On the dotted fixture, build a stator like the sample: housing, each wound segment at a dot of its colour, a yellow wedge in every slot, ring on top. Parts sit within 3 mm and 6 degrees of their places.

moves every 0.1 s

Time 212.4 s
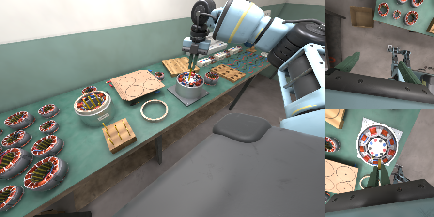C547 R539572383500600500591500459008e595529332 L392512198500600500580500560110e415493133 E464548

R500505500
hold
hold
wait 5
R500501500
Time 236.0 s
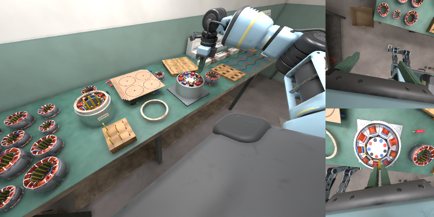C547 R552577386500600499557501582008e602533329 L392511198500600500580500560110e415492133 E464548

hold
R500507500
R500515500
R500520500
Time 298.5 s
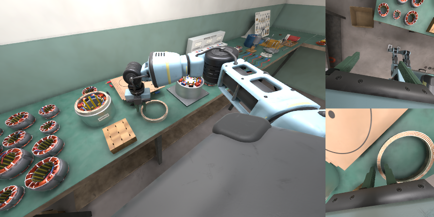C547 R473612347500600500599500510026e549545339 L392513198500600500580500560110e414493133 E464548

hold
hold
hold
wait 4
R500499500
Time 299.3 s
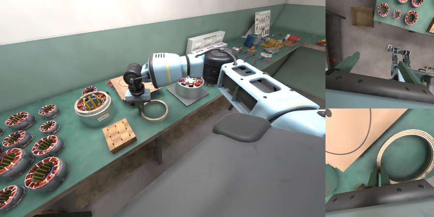C547 R473613347500600500599500510007e549545339 L392513198500600500580500560110e414493133 E464548

R500493500
R500484500
R500473500
R500464500
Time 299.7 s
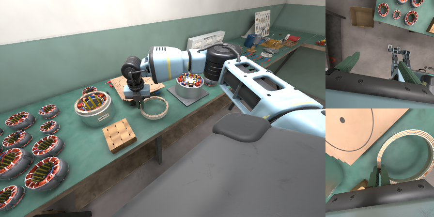C547 R473604347500600500599500510007e549542340 L392513198500600500580500560110e414493133 E464548

R500454500
R501447501e502472498 Le500501500
R509448507
R520457516
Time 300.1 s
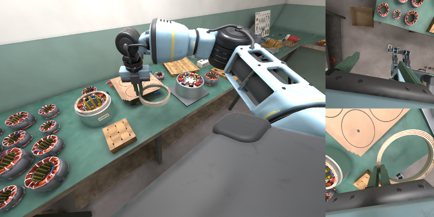C547 R476582349500600500599500510007e551531339 L392513198500600500580500560110e415493133 E464548

R532474527500500500500
R541490534
R544498537
R545500538
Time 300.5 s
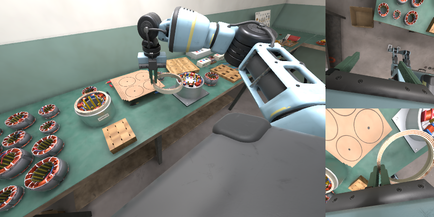C547 R494577364500600500599500510007e564530339 L392512198500600500580500560110e414493133 E464548

R545501537
R545500537
R544500537e522501496
R543500535e519499496
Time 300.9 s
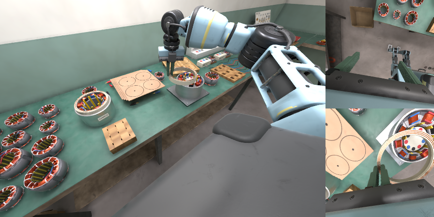C547 R513577380500600499599500510007e576531338 L392512198500600500580500559110e415492133 E464548

R536501530
R528501524
R520505516
R513508511
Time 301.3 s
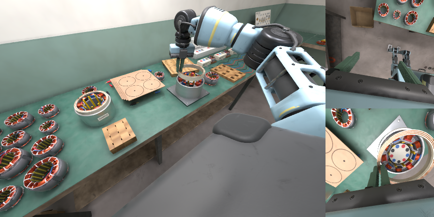C547 R525579389500600499599500510007e580532337 L392512198500600500580500560110e415492133 E464548

R506511505
R501512501
R500509500
R500505500
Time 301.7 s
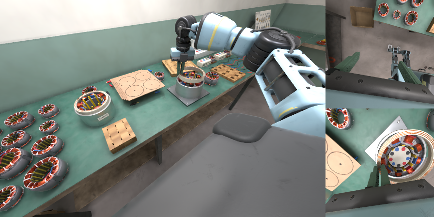C547 R526583390500600500599500510007e581534337 L392512198500600500580500560110e415492133 E464548

R500502500
hold
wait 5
R500501500
R500503499500500501500
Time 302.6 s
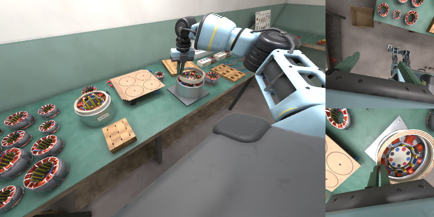C547 R526584390500600500599500510007e581534337 L392512198500600500580500560110e415492133 E464548

R500505499
R501505499
R500505499
R500506500
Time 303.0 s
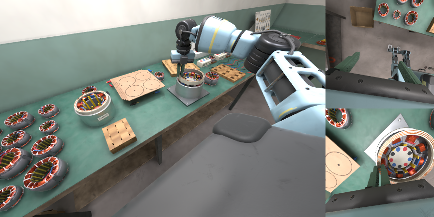C547 R526586390499600500599501510007e582535337 L392512198500600500580500560110e415492133 E464548

R500506500
R500505500
R500505500
R500505500
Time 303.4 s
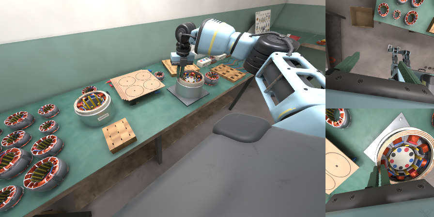C547 R526588390499600500599501510007e582536337 L392512198500600500580500560110e415492133 E464548

R500505500
R500505500500500499500
R500504500
hold
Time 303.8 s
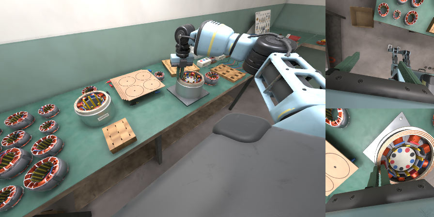C547 R526590390500600500599500510007e582537338 L392512198500600500580500560110e415493133 E464548

hold
R500500500
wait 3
R500500500500500500512
hold
hold
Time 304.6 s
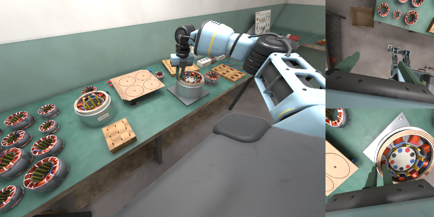C547 R526590390500600500599500510020e582537337 L392512198500600500580500560110e415492133 E464548

hold
R500498500
R500494500
R499490500
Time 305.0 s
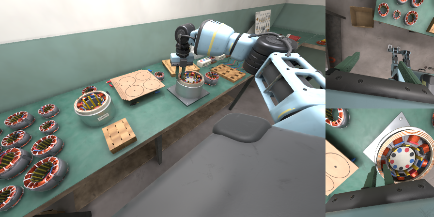C547 R526589390500600500599500510019e582536337 L392512198500600500580500560110e415492133 E464548

R499488500
R500489500
R500492500
R500496500
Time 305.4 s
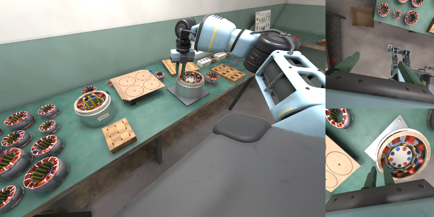C547 R526584390500600500599500510019e581535337 L392512198500600500580500560110e415492133 E464548

hold
hold
hold
R500492500500500500540
R500482499500500500540
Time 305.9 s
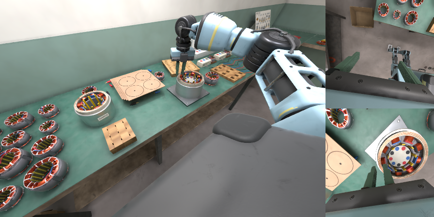C547 R526581390500600500599500510026e581534337 L392512198500600500580500560110e415492133 E464548

R499470496500500500540
R498462490500500500540
R495462476500500500532
R492467462
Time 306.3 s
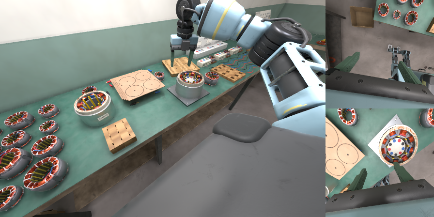C547 R524566382500600500599500510080e582529336 L392512198500600500580500560110e415492133 E464548

R490475453
R488482448e513491494
R489487452
R491489458
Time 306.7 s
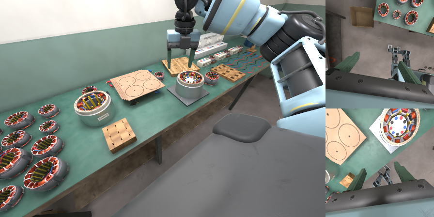C547 R520558361500600501599500510080e588525334 L392512198500600500580500560110e415492133 E464548

R493492470
R495495480
R497498490
hold
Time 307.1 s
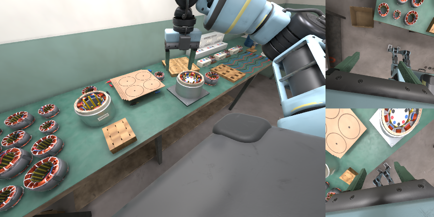C547 R518556354500600500600500510080e588524334 L392512198500600500580500560110e415492133 E464548

hold
hold
hold
hold
